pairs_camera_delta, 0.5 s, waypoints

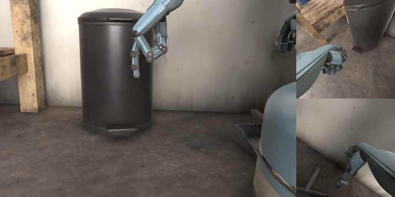R 445 -154 862, -2 97 25, 6 -25 97, 108, tips 16 23 126, 25 155 127, 7 155 127, -11 156 122, -28 156 103. L 33 -83 629, 47 83 30, 86 -34 -39, 0, tips 34 -119 86, 31 -167 126, 6 -62 69, -10 -58 62, -22 -58 57. Camera 336, 2 -97 -25

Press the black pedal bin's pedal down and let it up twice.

done
